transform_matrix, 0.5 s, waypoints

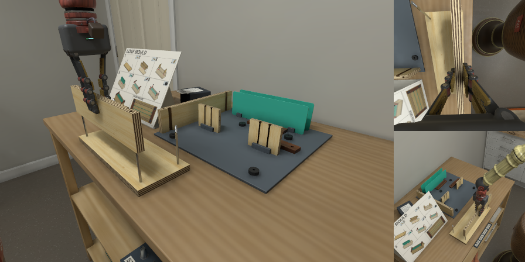R 449 154 167, 1 -1 -100, -100 -5 -1, 18. Base. Camera 284 -418 325, 59 70 -40, 76 -65 -1
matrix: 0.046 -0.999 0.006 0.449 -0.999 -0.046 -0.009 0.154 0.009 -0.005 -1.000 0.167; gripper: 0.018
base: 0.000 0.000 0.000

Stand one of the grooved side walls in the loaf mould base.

matrix: 0.046 -0.999 0.006 0.448 -0.999 -0.046 -0.008 0.154 0.009 -0.006 -1.000 0.138; gripper: 0.000
